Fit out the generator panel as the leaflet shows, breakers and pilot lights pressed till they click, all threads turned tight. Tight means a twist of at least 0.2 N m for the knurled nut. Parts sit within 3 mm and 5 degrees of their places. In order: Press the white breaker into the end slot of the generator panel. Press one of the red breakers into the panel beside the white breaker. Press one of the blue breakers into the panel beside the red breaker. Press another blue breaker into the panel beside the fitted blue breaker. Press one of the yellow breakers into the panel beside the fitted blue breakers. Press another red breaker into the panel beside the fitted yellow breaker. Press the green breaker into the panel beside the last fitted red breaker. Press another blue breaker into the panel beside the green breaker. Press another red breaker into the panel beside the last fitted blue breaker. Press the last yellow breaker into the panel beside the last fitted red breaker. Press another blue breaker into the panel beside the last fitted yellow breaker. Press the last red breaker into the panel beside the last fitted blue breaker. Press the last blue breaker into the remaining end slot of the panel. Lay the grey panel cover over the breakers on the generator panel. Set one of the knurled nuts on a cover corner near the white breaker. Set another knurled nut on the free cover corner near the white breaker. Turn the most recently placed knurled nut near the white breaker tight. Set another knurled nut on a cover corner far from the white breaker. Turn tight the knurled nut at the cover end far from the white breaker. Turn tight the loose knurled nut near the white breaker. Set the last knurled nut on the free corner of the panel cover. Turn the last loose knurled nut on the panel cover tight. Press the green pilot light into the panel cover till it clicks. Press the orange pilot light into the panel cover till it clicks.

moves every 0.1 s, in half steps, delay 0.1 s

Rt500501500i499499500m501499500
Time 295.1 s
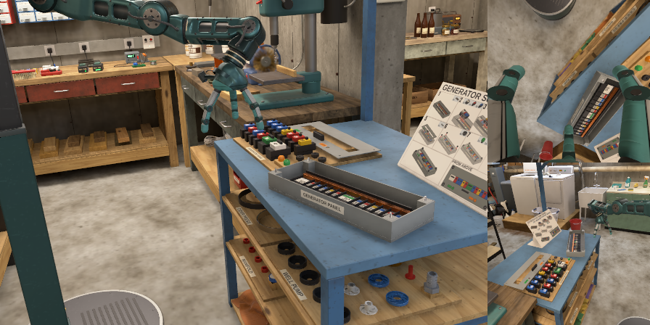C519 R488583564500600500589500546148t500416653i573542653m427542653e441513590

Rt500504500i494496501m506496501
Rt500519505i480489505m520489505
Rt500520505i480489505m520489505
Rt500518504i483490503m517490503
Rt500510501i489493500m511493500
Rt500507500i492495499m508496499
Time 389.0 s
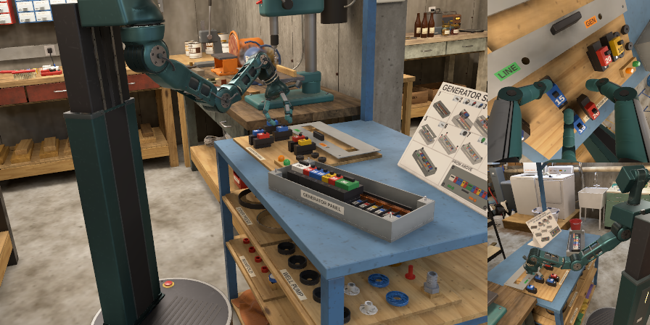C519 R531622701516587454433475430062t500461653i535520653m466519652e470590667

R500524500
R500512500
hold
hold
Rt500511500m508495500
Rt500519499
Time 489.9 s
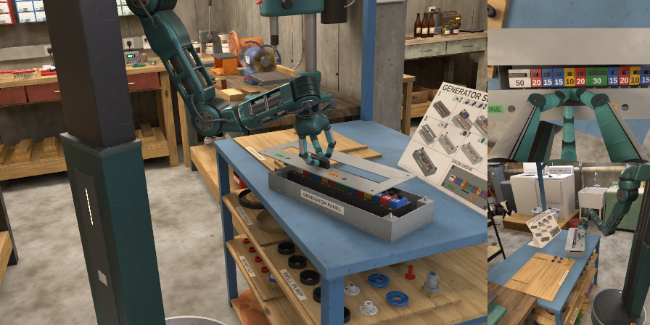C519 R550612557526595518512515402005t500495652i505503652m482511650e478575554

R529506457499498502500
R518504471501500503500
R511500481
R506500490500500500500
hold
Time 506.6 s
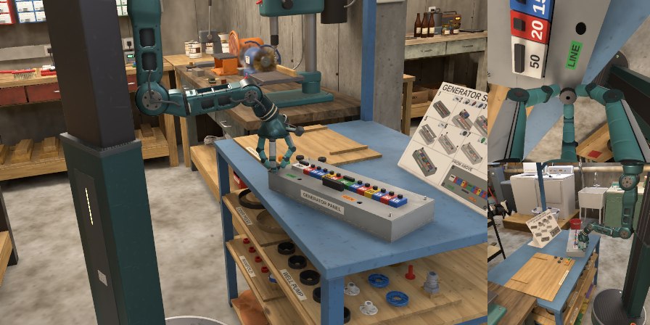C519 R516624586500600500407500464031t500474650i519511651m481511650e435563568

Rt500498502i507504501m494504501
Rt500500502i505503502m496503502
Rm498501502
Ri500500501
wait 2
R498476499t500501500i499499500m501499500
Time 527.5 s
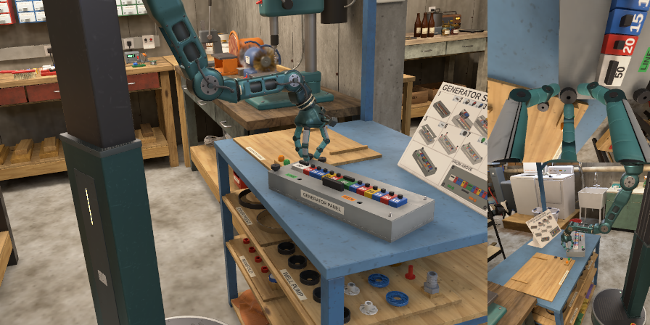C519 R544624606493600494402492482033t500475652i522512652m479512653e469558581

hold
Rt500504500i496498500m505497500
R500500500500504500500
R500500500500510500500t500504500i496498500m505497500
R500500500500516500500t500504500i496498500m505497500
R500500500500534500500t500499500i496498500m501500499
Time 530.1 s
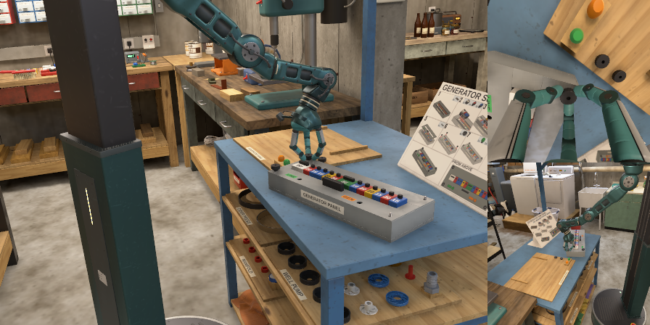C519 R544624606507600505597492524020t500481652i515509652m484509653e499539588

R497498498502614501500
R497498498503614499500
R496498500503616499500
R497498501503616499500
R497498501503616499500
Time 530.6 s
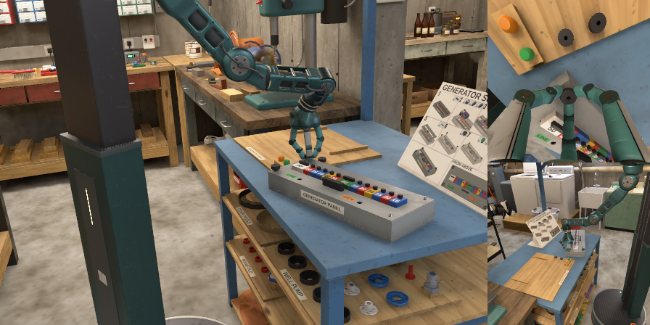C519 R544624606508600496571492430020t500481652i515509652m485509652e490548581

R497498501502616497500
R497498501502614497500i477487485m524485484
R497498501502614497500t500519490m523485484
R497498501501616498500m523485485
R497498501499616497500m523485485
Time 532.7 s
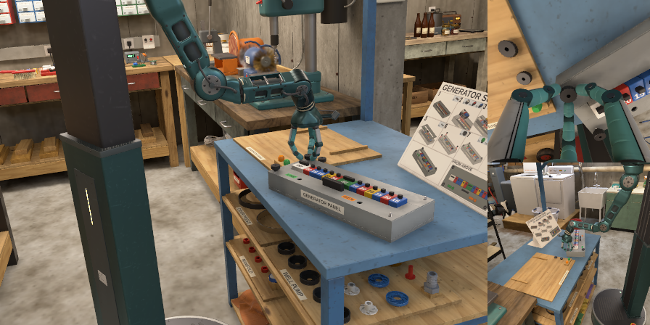C519 R543624606502600490477491403031t500475652i520512652m480511653e474557578

R503500499502388501500t500501500m498501500
R501500498502388501500t500501500
R501500498500386500500i501501501
R501500498500386500500
R501498498499386502500
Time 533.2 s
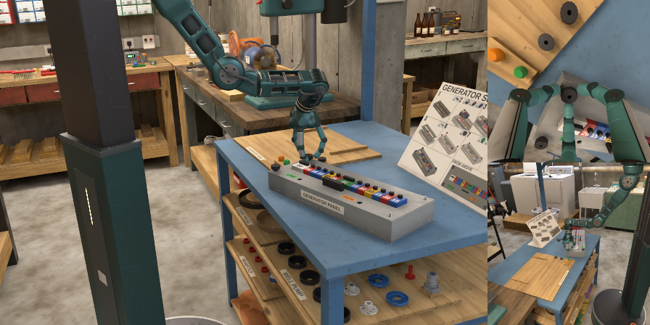C519 R544624606509600498571492430033t500475652i522513653m479512653e488549580

R501498498499388502500
R500498500499388502500
R500500500500386500500
R501498503500386500500t500499501
R501498503500386500500
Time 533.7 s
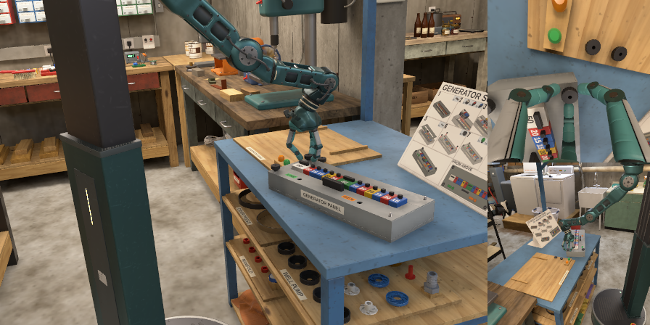C519 R544624605507600507597492523034t500475652i522513653m479512653e499539588

R501500503498386499500
R500500500498388499500
R500500500498388499500
R500500500500386500500
R499502502500386500500
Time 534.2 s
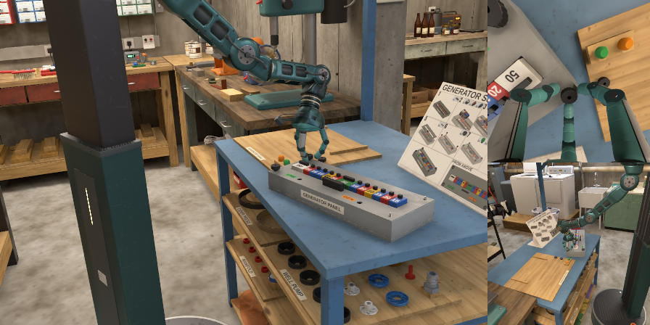C519 R544624606498600509530492595034t500474653i522513653m479512653e493543592

R500500500498388499500
R501500503499386497500
R499500502501386498500
R499500502500386500500
R500500500500388500500
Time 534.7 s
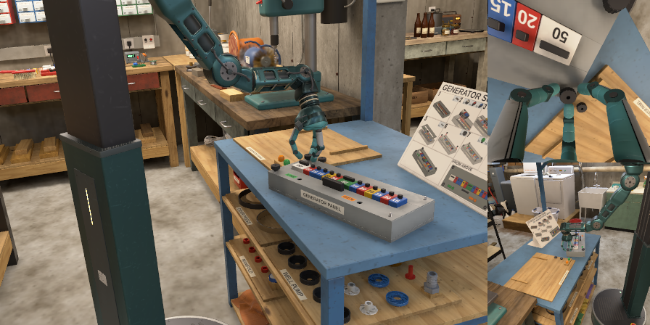C519 R544624606491600503435492575034t500474653i522513653m479512653e479553588

R499500502501388498500
R497502501501388498500
R498502499501396498500
R501500498501410498500
R501498498501446498500
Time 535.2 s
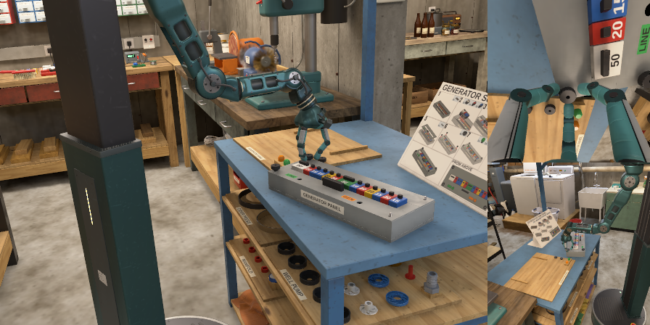C519 R544624606492600495401492491034t500474653i522513653m479512653e470558582

R500500500500480500500
R500502500500496500500
hold
hold
R498500499500502500500t500504500i497498500m503498500
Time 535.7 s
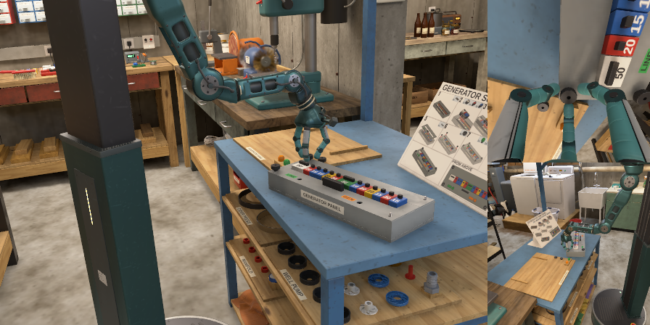C519 R544624606494600494402493482034t500474653i522513653m479512653e469558581

R498500499500506500500t500506500i495497500m505497500
R500500500500510500500t500506500i495497500
R500500500500516500500t500506500i495497500m505497500
R500500500499534502500t500500499i495497499m501499499
R498502499499554502500t500503499i498499499m502499499
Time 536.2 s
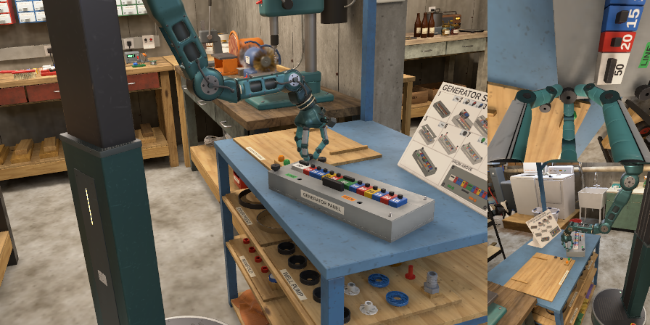C519 R544624606493600495400492496023t500479654i517510653m483510653e470558582

R498502499500580500500t500511495i490494494m511494494
R500500500500602500500t500518492i482490489m519489489
R500500500500612500500t500518492i482490490m520488489
R498500499500614500500t500519491i480489488m521487487
R498498499499614502500t500520490i478487486m523486485
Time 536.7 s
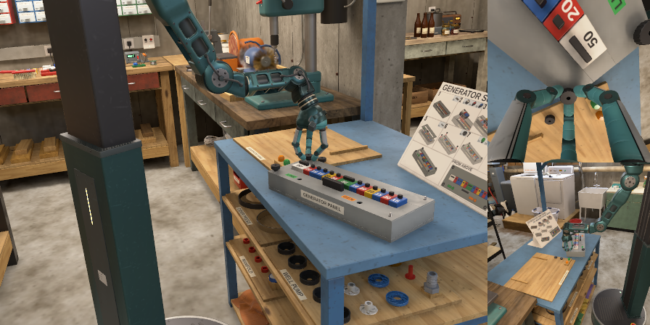C519 R544624606492600504433492574020t500481653i515509652m484509652e478553588

R498498499499614502500t500521489i477487485m524486484
R498498499499614502500
R498498499500614500500m524485485
R498498499500614500500
R498498499501614503500
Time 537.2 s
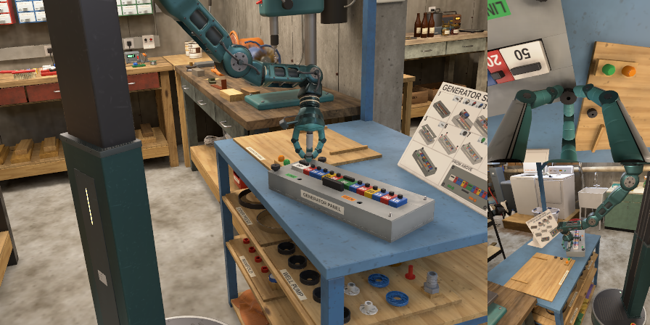C519 R544624606499600509529492595020t500481652i515509652m484509652e492543592

R498498499501616503500
R498498499500614500500
R498498499500614500500
R498498499502614501500
R498498499502614501500
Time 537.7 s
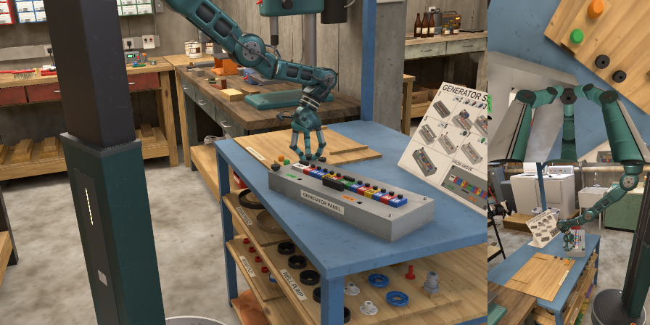C519 R544624606507600506597492525020t500481652i515509652m484509652e499539588

R498498499500614500500
R498498499501614498500
R498498499501616498500
R498498499501616498500
R498498499501616498500
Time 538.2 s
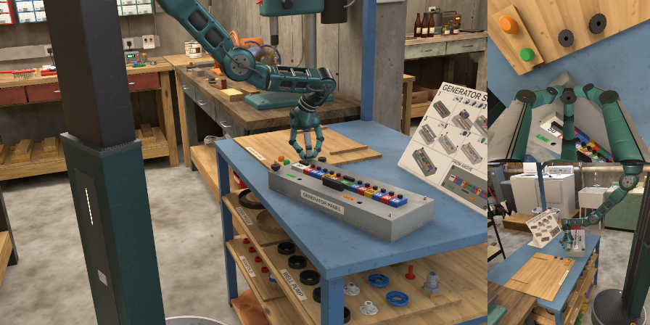C519 R544624606508600497571492430020t500481652i515509652m484509652e490548581

R497498501501614498500
R497498501501614498500
R498498499499614497500
R498498499499616497500
R497498501499614497500
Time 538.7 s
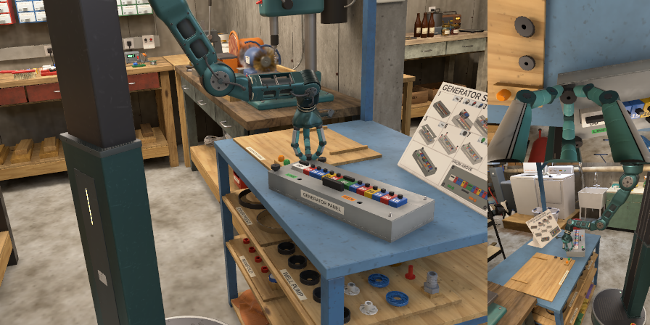C519 R544624606500600491477492403020t500481652i515509652m484509652e476556578

R498498499498612496500
R498498499498606496500
R498498499498592496500
R499496502499556495500
hold
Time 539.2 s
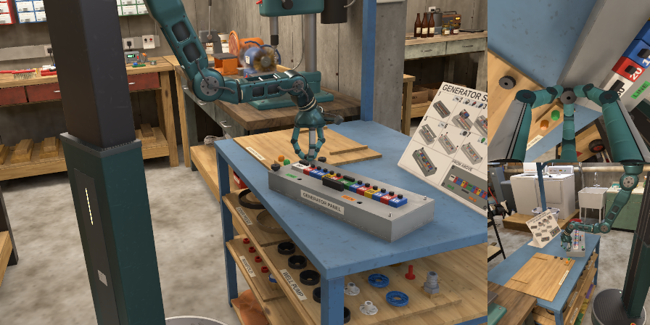C519 R544624606494600493413492451020t500481652i515509652m484509652e470558579

R499496502499504497500
hold
hold
R499500502500500500500
hold
Ri477486485m523485485
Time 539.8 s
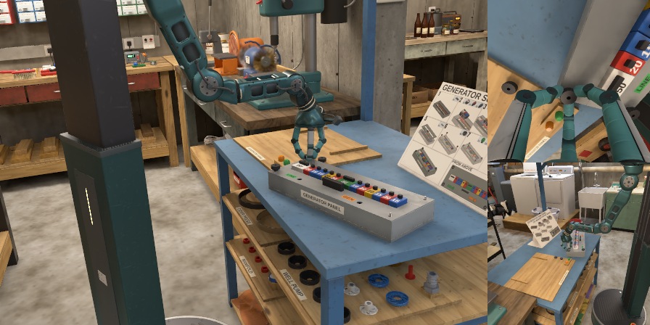C519 R544624606494600494412492454020t500481652i515509652m484509652e470558580

Ri477486485m523485485
Rt500518492i480488488m520487488
R497498501499490497500t500507497i491495496m509494496
R497496501498480496500t500499500i500500501m499500500
R497498501498462499500i501500500
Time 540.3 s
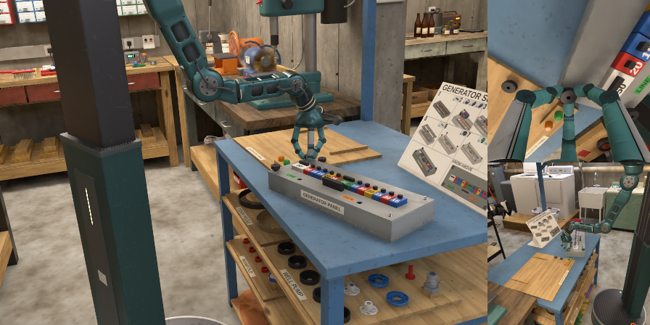C519 R544624606495600493415492448022t500479653i516509653m484509653e469559579

R498498499498442499500t500499499i501501499m499501499
R498498499498418499500t500499499i501501499m498501500
R498498499501398498500t500497499i503502499m496503500
R500498500501390498500t500497500i504503500
R503498499501386498500t500497500i504502500m497502500
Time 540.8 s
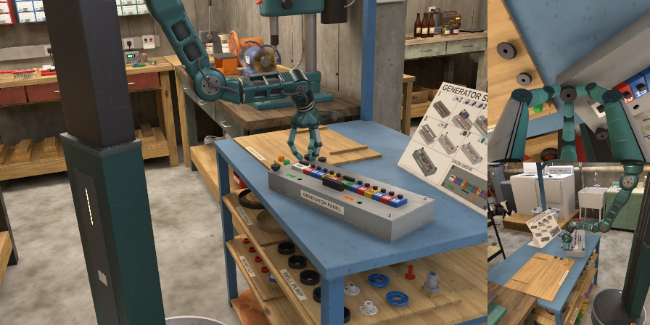C519 R543624606502600491472492404031t500475652i520512652m480512652e474557578

R503500499500386500500t500499500i502501500
R503498499502386501500
R503498499500386500500t500501500
R501500498499388502500
R501500498499388502500
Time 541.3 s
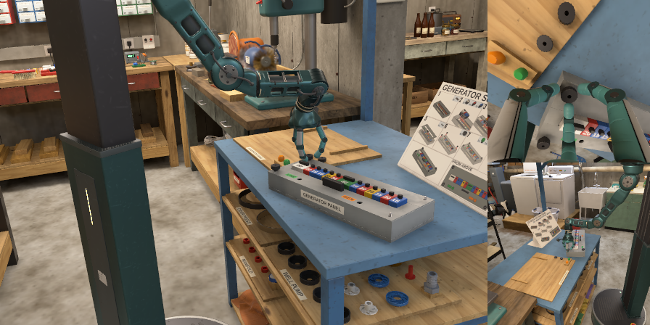C519 R543624606509600497568492427034t500475652i522513652m478512652e488550580

R500498500500386500500
R500498500500386500500
R500498500499386502500
R502498501499386502500
R502500501500388500500
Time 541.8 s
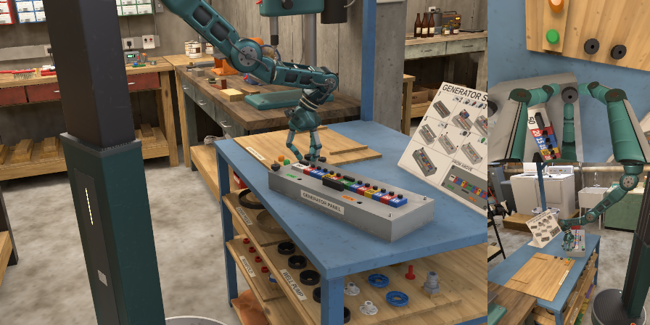C519 R544624605507600506598492520034t500475652i522513652m478512652e499539587

R502500501498388499500
R500500500498386499500
R500500500500386500500
R500500500500386500500
R501500503499386497500
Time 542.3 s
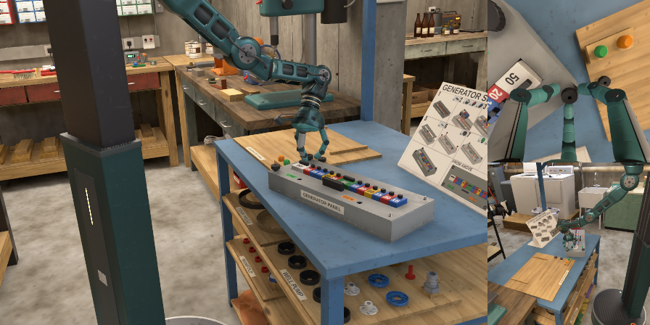C519 R544624605498600509534492594034t500475652i522513652m478512652e494542592

R501500503499388497500
R499500502500388500500
R500500500500386500500
R499502502500386500500
R499502502501386498500
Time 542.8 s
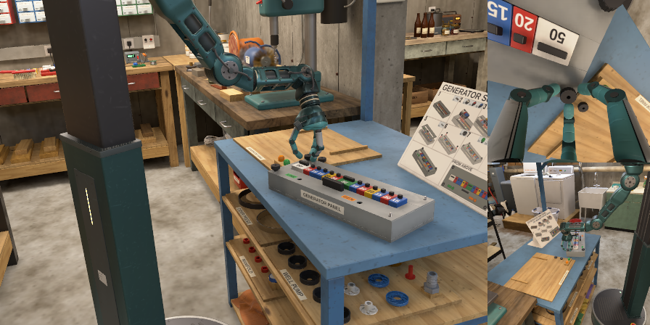C519 R544624606491600504438491578034t500475652i522513652m478512652e480552589

R499500502501388498500
R498500499501388498500
R498500499501394498500
R500500500501406498500
R502500501501438498500
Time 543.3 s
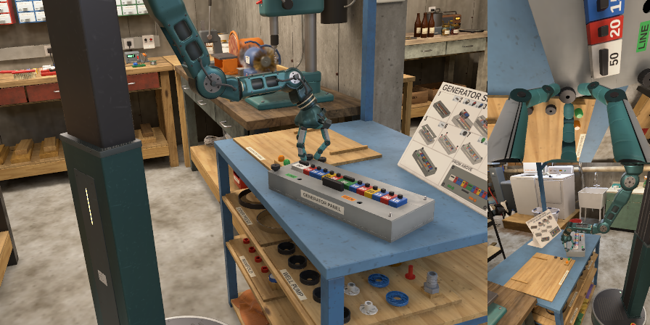C519 R544624606492600495401492494034t500475652i522513652m478512652e470558582

R501500498
R501500498500494500500
R500500500500500500500
Rt500501500i499500500m501499500
R498500499500502500500t500505500i496498500m504498500
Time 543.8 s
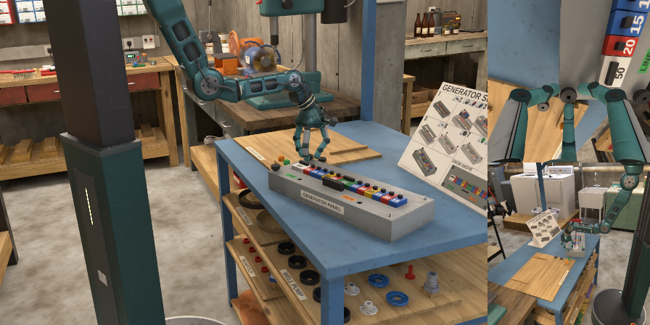C519 R544624606493600494402493482034t500475652i522513652m479512652e470558581

R498502499500504500500
R498502499500508500500t500505500i496498500m504498500
R500500500500514500500t500500501i496498500m504498500
R500500500499530502500t500499500i496498500m501500500
R500500500499550502500i496498500
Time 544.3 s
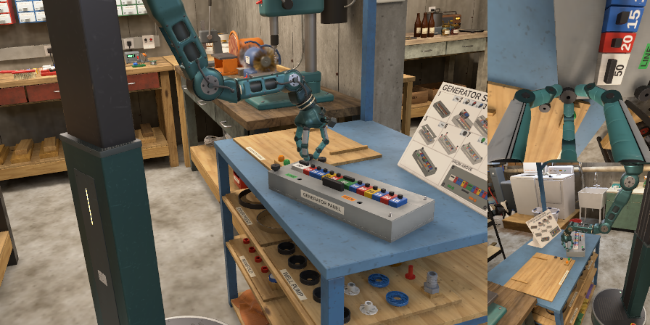C519 R544624606492600495400492494024t500478653i517510652m482510653e470558582

R500500500500576500500t500504498i498499499m504498498
R500500500500598500500t500512495i490494494m513492493
R500500500500610500500t500518492i482489488m521488488
R500500500500614500500t500521490i477487485m525486485
R500498500500614500500
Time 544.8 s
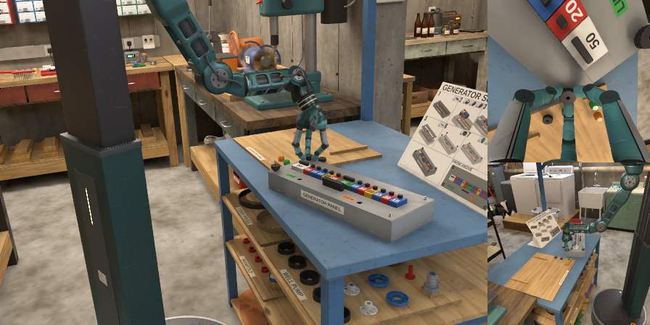C519 R544624606491600503430492571021t500480652i515509651m484510652e478554588

R501498498499614502500
R499498497499616502500
R499498497499616502500i478488486
R499498497499614502500
R499498497499614502500
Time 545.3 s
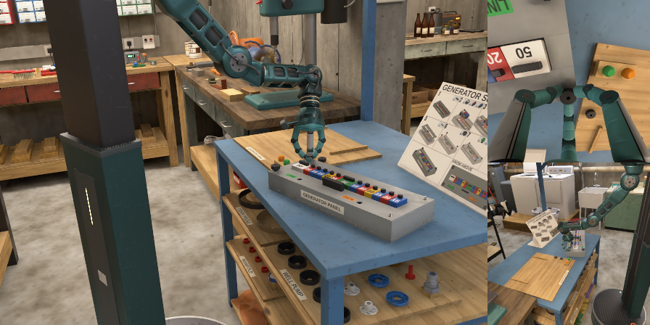C519 R544624606498600509525492596020t500481652i515509651m484509652e492543592

R499498497500614500500
R499498497502614501500
R497498498502616501500
R497498498502616501500
R497498498502614501500
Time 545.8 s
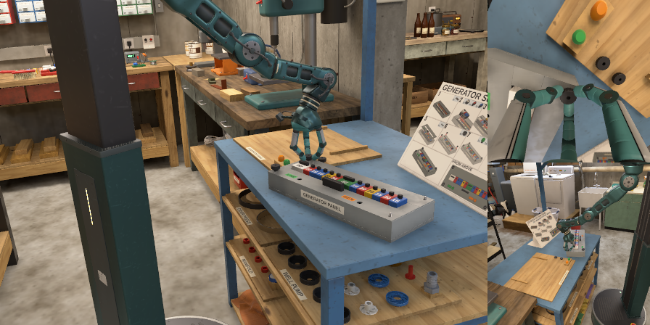C519 R544624606507600505595492529020t500481652i515509651m484509652e499539589

R497498498502614501500
R497498498503614499500
R497498498503616499500
R497498498501616498500
R497498498501616498500i477488486m524487485
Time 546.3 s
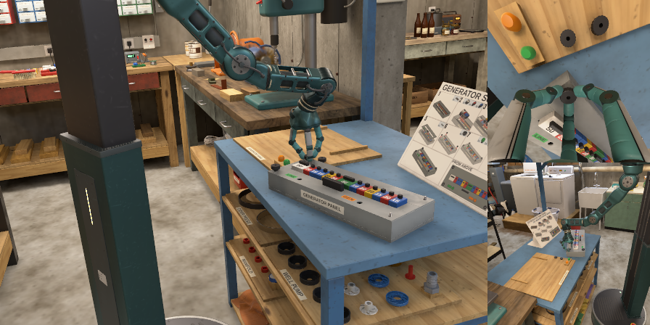C519 R544624606508600497574492433020t500481652i515509652m484509652e490548581

R497498501501616498500i477488486m524488485
R497498501502616497500i477488486m524488485
R498498499502616497500i477488486m524488485
R498498499502614497500i477488486m524488485
R497498501501614498500i477488486m524488485
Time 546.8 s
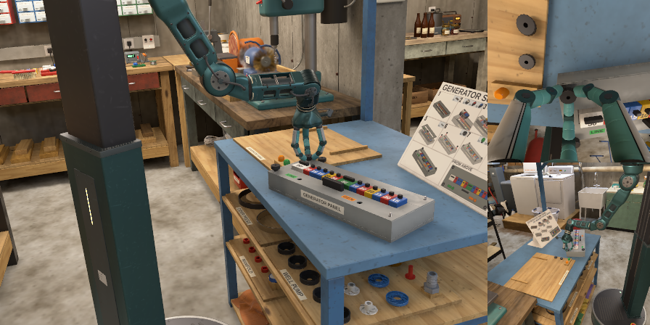C519 R544624606502600491481491402020t500481652i515509652m484509652e476556578

R497498501499614497500i477488486m524488485
R498498499499608497500i477488486m524488485
R498498499500596496500i478488486m524488485
R499498502500564496500i478488486m525488485
R499496502499528497500i478488486m525488485
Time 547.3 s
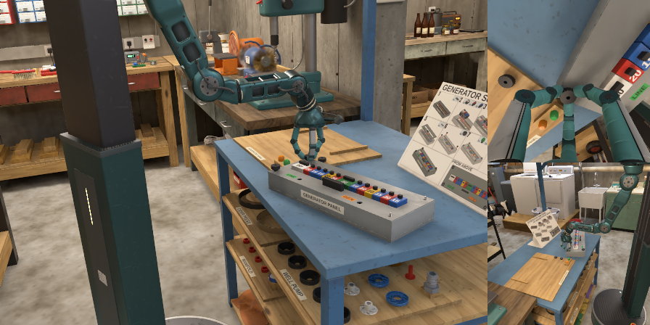C519 R544624606495600493414492450020t500481652i515509652m484509652e469558579

Ri478488486m525488485
Ri478488486m525488485
Rt500517492i481490489m521490488
R499498502499492497500t500507497i492496496m509496496
R499498502501482498500t500499500i501500500m499500500
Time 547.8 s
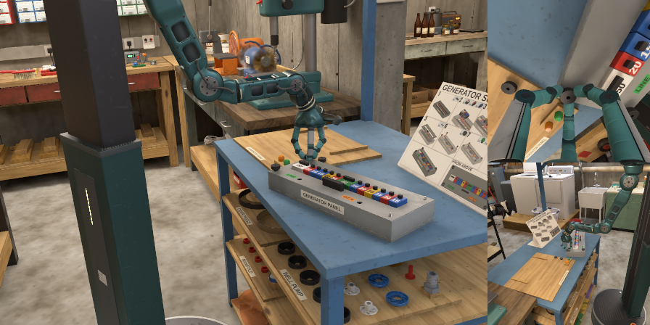C519 R544624606495600492413492451021t500480652i516509652m484509652e469558579

R497498501500464500500t500499500
R497498501500444500500t500499500i501500500m499501500
R500498500500420500500t500499500i501501500m498501500
R500500500500400500500t500497499i503502499m496502500
R500500500500390500500t500497499
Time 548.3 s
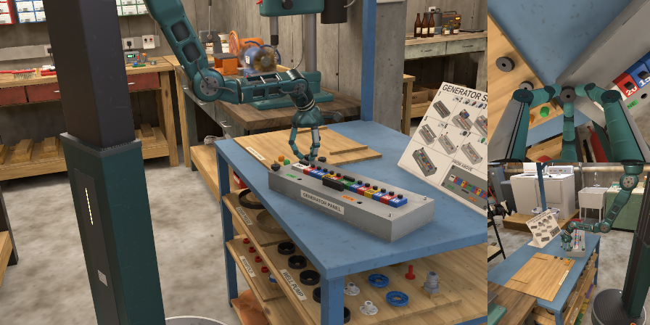C519 R543624606500600490454491412028t500477653i519511652m481511652e472558578

R501498498500386500500t500498500m498501500
R501498498502386501500i502501500m499501500
R501500498502386501500i501501501
R501500498500386500500m499501500
R501498498500388500500
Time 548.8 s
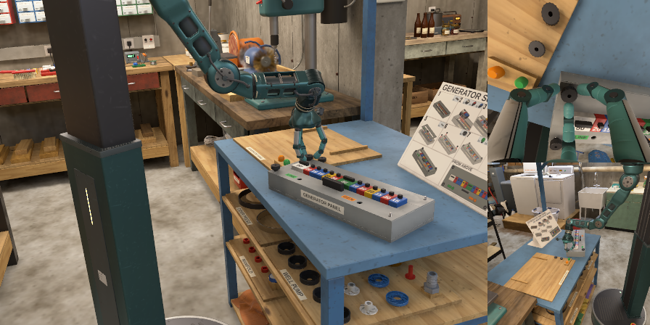C519 R543624606508600495551492415033t500475653i521512652m479512652e485552579

R500498500499388502500
R500500500499388502500
R500500500499386502500i501500500
R502498501500386500500
R503498499500388500500
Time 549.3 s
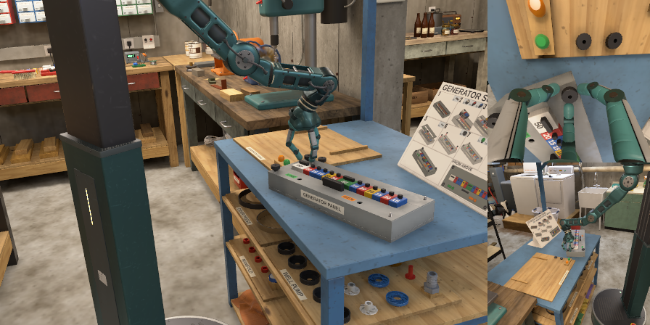C519 R544624606508600504600492499034t500474653i522513652m478513652e497541586

R500500500500386500500
R500500500500386500500
R500500500498388499500
R502498501498388499500
R501500503498386499500
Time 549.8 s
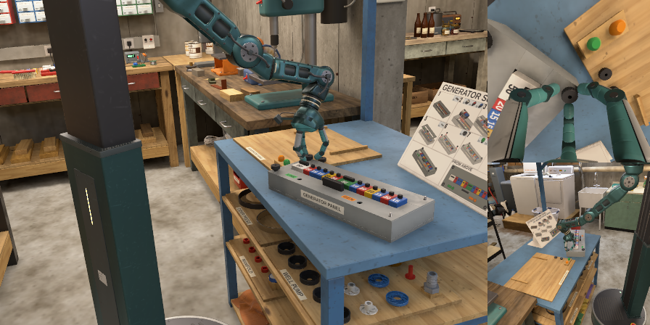C519 R544624605500600509553492584034t500474653i522513652m478513652e496540592

R501500503498386499500
R499500502500388500500
R500500500500396500500
R500502500500406500500
R500500500499438497500
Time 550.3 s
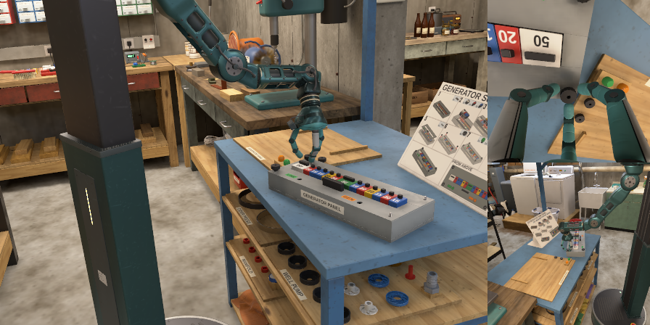C519 R544624606492600506462492592034t500474653i522513652m478513652e484549590

R498500499499472497500
hold
hold
R499502502500504500500t500502500i499499500m501499500
R500502500500506500500t500505500i496498500m504498500
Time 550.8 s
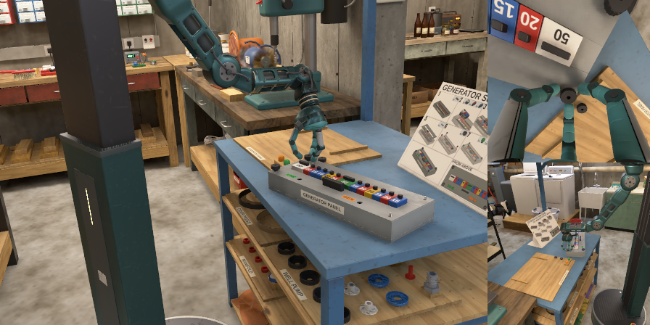C519 R544624606493600504451493587034t500475653i522513652m478512652e481551590

R500500500500510500500t500505500
R500500500502518501500t500505500i496497500m504498500
R500500500502534501500t500505500i496497500m501500500
R500500500500554500500t500501500i496497500
R498500499500580500500t500502499i499499499m502499499
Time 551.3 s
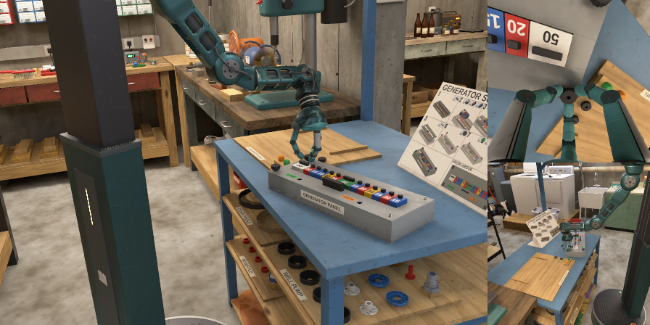C519 R544624605494600507474492596024t500481653i517510653m481511653e485549591

R499500502500602500500t500510495i488493493m514492493
R500500500499612502500t500519490i479488486m523486486
R500498500499614502500t500524487i472484481m529483481
R498498499500614500500
R498496499500614500500
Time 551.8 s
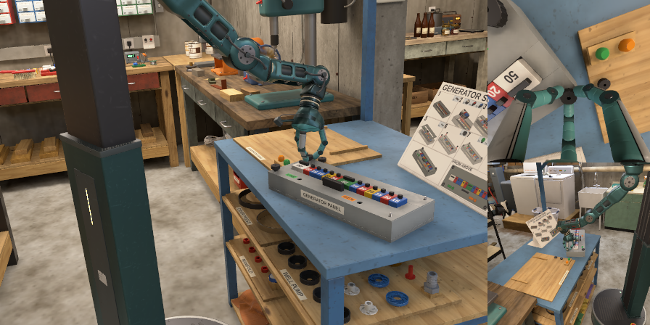C519 R544624606502600508565492576020t500482652i515509651m483510652e497540592

R498496499502614501500
R501498498502614501500
R501498498502614501500
R499496497500614500500
R499498497501614498500
